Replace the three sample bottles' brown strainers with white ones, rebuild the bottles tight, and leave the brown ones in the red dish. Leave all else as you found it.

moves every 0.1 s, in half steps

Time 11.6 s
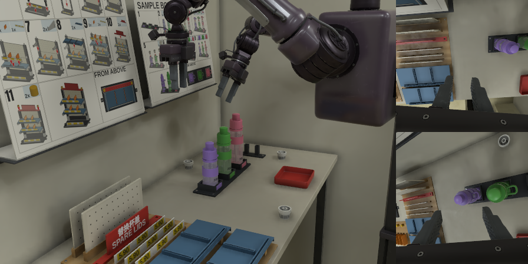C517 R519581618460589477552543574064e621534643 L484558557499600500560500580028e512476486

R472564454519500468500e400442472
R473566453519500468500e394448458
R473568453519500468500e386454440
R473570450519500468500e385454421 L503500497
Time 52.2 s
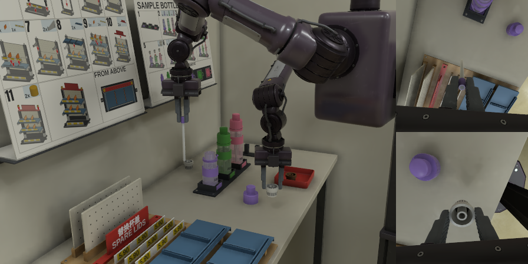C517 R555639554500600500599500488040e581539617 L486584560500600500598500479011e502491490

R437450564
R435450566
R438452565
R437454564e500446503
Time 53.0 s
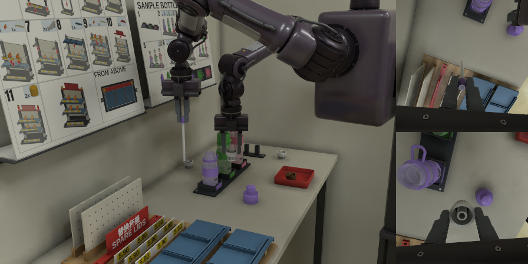C517 R525619583500600500599500488040e582520620 L486584560500600500598500479011e502491490

R431474570e478476468
R435482566e475498468
R449490554e474506467
R469496536e481508477
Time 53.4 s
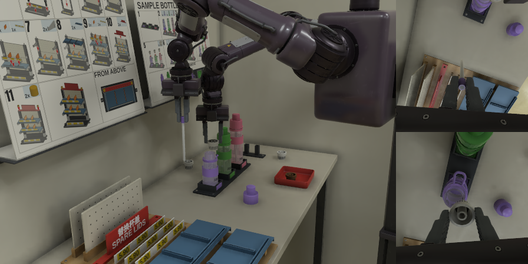C517 R509614599501600500599499488040e578517613 L486584560500600500598500479011e502491490

R488498516e490510488
Re494506492
R506498500
hold
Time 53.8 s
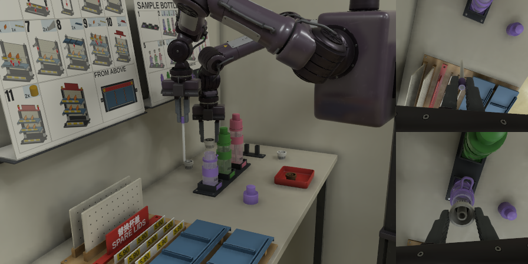C517 R507614601500600500599500489040e577518612 L486584560500600500598500479011e502491489

R504502498
R503508500
R504512501
R504516501
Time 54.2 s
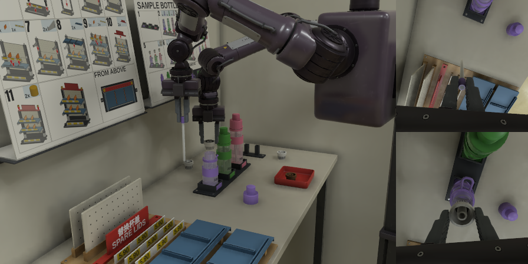C517 R507615601500600500599500489040e576519612 L486584560500600500598500479011e502491490

R504518501
R506520500
R504520498
R504520498
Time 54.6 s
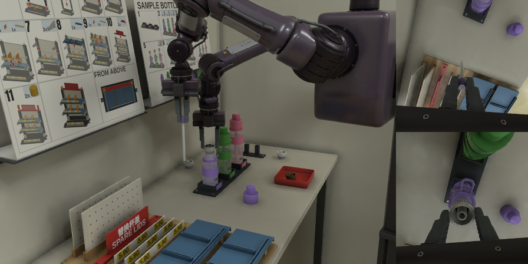C517 R507620601500600500599500488040e576522611 L486584560500600500598500479011e502491490

R503518500
R504514501
R504508501
hold
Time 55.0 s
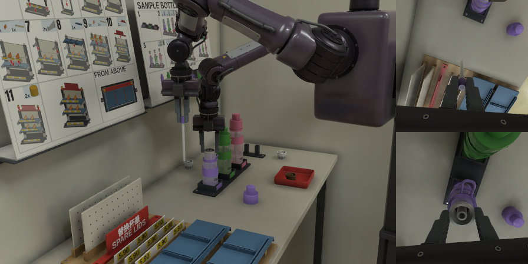C517 R507624601500600500599500488040e575524611 L486584560500600500598500479011e502491490

hold
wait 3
R506498500
hold
hold
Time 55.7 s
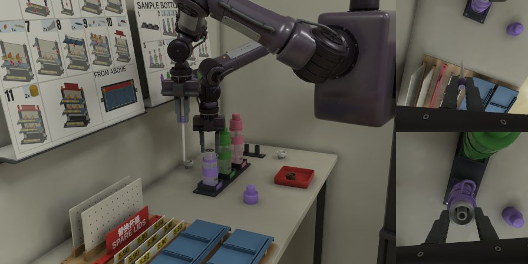C517 R507624601500600500599500488040e575524611 L486584560500600500598500479011e502491490

R506498500500500500523
hold
hold
hold
hold
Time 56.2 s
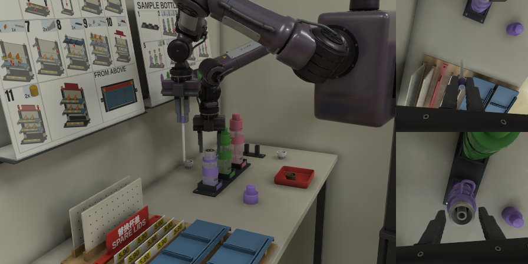C517 R507624601500600500599500488060e576524611 L486584560500600500598500479011e502491490

hold
R503496500
R503480500
R506462497
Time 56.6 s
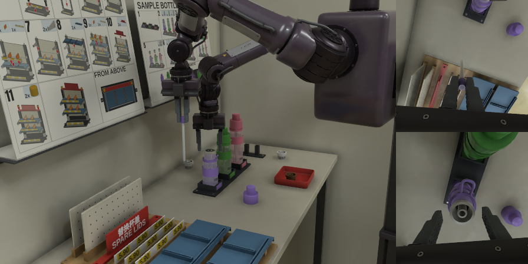C517 R507621601500600500599500488063e576523611 L486584560500600500598500479011e502491490

R517462488500492500500
R530472474500484500500
R545498458500476500500
R558522445500472500500
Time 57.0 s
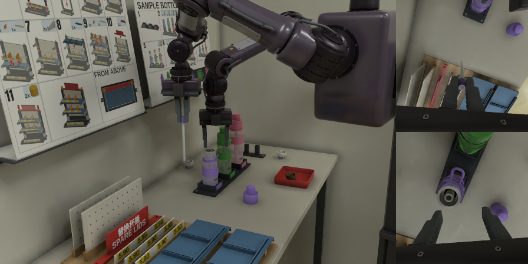C517 R514618594500600501600500503063e579518615 L486584560500600500598500479011e502491490

R565540443500472500500
R565546446500472500500
R566552450500472500500
R567556456500474500500 L506498503
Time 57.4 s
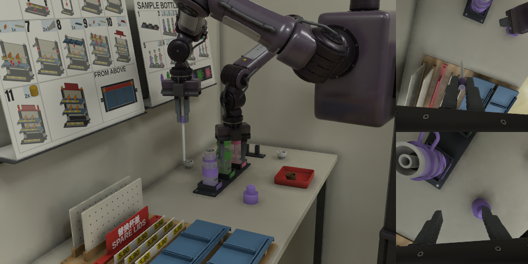C517 R526627583500600501598500521063e581520618 L486584560500600500598500479011e502491490

R565560463499476499500 L515500522
R561560467497478500500 L527500544
R553552473499482501500 L539502570
R540538480500488500500 L546502585
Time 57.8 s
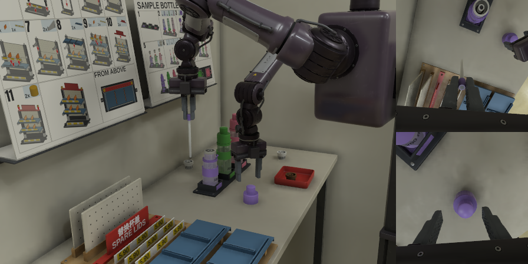C517 R539640576500600500593500537063e581527619 L491585569500600500598500479011e503492498

R521520489500492500500 L549502588e525508587
R507506496 L549502588e532508588
L549502588e538514588
L546502585e542518584
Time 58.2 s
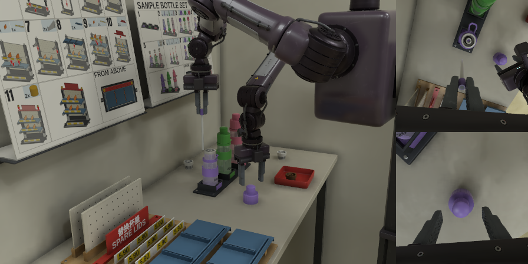C517 R541643574500600500591500540063e581528618 L502586591500600500598500479011e510494517

L540502571
L531500551
L516500526
L506498505
